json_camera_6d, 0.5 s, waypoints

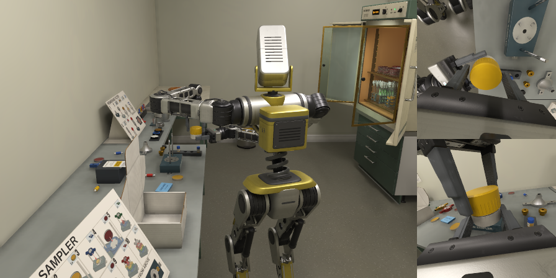R -67 -13 1873, -94 11 -33, -35 -28 90, 57. L -67 -50 1862, 1 95 30, -97 -6 23, 73. Base. Camera 687, -1 -95 -30
{"right": {"position": [-0.067, -0.013, 1.873], "rotation": [-0.010, -0.953, -0.303, -0.347, -0.281, 0.895], "gripper": 0.057}, "left": {"position": [-0.067, -0.050, 1.862], "rotation": [-0.239, 0.294, -0.925, -0.971, -0.063, 0.231], "gripper": 0.073}, "base": [0.000, 0.000, 0.000]}

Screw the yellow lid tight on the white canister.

{"right": {"position": [-0.067, -0.013, 1.873], "rotation": [-0.008, -0.953, -0.303, -0.349, -0.281, 0.894], "gripper": 0.047}, "left": {"position": [-0.067, -0.051, 1.862], "rotation": [0.749, 0.191, -0.635, -0.663, 0.231, -0.712], "gripper": 0.073}, "base": [0.000, 0.000, 0.000]}
